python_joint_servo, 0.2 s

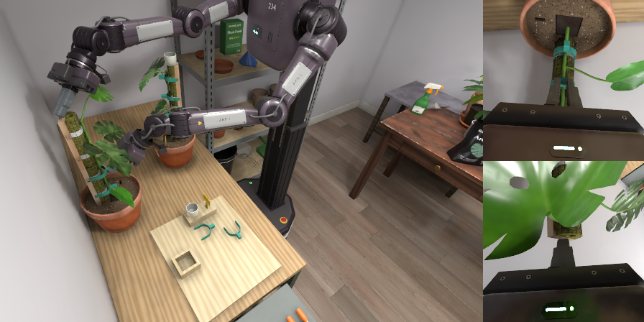R joints 75 -14 -1 19 -24 -43 -2, 826 62 1263, 63 48 -61, -62 78 -1, 0. L joints 39 8 -36 57 -7 -39 35, 754 76 1040, 76 -14 -64, 18 98 0, 11. Torso joints 938. Base. Camera 780 789 1665, -45 -58 -68, -83 55 8
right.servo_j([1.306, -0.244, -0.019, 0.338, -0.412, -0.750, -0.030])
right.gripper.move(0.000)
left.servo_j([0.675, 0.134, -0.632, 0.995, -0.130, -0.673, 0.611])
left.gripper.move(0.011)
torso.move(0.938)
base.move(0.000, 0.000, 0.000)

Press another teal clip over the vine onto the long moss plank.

right.servo_j([1.345, -0.250, 0.006, 0.235, -0.381, -0.731, -0.073])
left.servo_j([0.715, 0.107, -0.628, 0.919, -0.135, -0.648, 0.604])
left.gripper.move(0.000)
